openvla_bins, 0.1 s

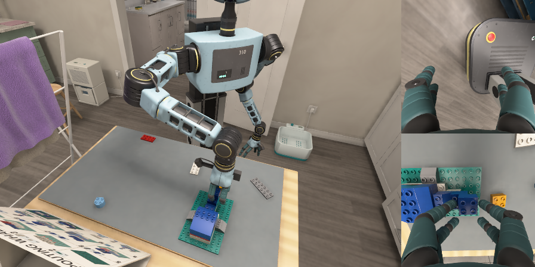R 64 197 716, -3 78 63, 35 -58 74, 37, tips 19 -27 131, 19 26 131, -19 26 131, -19 -26 131. L 336 142 1490, -19 81 55, -88 11 -45, 112, tips 19 66 131, 19 -66 131, -19 -66 131, -19 66 131. Base. Camera 1499, 3 -78 -62

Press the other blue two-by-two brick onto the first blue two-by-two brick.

128 124 125 128 128 128 83 128 128 128 128 128 128 128 128 128 128 128 128 128 128 128 128 128 128 255 128 128 128 128 128 128 128 128 128 128 128 128 128 128 128
